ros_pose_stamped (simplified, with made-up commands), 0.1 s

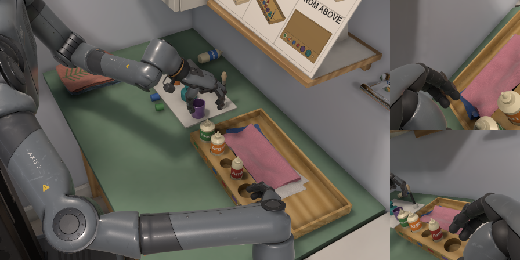R 528 -363 177, -32 70 -64, 87 48 8, 50, tips 16 14 124, 27 80 124, 6 80 125, -16 80 121. L 548 2 157, 9 1 -100, -99 5 -9, 62, tips 16 -7 124, 27 -86 125, 6 -86 125, -13 -40 67. Camera 261 -930 991, 19 70 -69, 96 -27 -1
right_pose: {position: {x: 0.5278, y: -0.3627, z: 0.1774}, orientation: {x: -0.445, y: -0.788, z: -0.249, w: 0.346}}
right_gripper: {position: 0.0498}
right_thumb: {thumb_x: 0.0164, thumb_y: 0.0137, thumb_z: 0.1235}
right_index: {index_x: 0.0265, index_y: 0.0798, index_z: 0.1244}
right_middle: {middle_x: 0.0056, middle_y: 0.0802, middle_z: 0.1246}
right_ring: {ring_x: -0.0155, ring_y: 0.0797, ring_z: 0.1205}
left_pose: {position: {x: 0.5476, y: 0.0023, z: 0.1572}, orientation: {x: -0.688, y: 0.724, z: -0.026, w: 0.036}}
left_gripper: {position: 0.0624}
left_thumb: {thumb_x: 0.0162, thumb_y: -0.0069, thumb_z: 0.1235}
left_index: {index_x: 0.0271, index_y: -0.0856, index_z: 0.1245}
left_middle: {middle_x: 0.0056, middle_y: -0.0860, middle_z: 0.1247}
left_ring: {ring_x: -0.0131, ring_y: -0.0400, ring_z: 0.0667}

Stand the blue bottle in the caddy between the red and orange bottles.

right_pose: {position: {x: 0.5275, y: -0.3623, z: 0.1777}, orientation: {x: -0.445, y: -0.788, z: -0.248, w: 0.345}}
right_gripper: {position: 0.0499}
right_thumb: {thumb_x: 0.0165, thumb_y: 0.0135, thumb_z: 0.1235}
right_index: {index_x: 0.0264, index_y: 0.0799, index_z: 0.1244}
right_middle: {middle_x: 0.0056, middle_y: 0.0799, middle_z: 0.1245}
right_ring: {ring_x: -0.0154, ring_y: 0.0798, ring_z: 0.1206}
left_pose: {position: {x: 0.5457, y: 0.0150, z: 0.1671}, orientation: {x: -0.688, y: 0.723, z: -0.040, w: 0.047}}
left_gripper: {position: 0.0621}
left_thumb: {thumb_x: 0.0163, thumb_y: -0.0070, thumb_z: 0.1236}
left_index: {index_x: 0.0271, index_y: -0.0853, index_z: 0.1245}
left_middle: {middle_x: 0.0056, middle_y: -0.0862, middle_z: 0.1248}
left_ring: {ring_x: -0.0133, ring_y: -0.0400, ring_z: 0.0668}
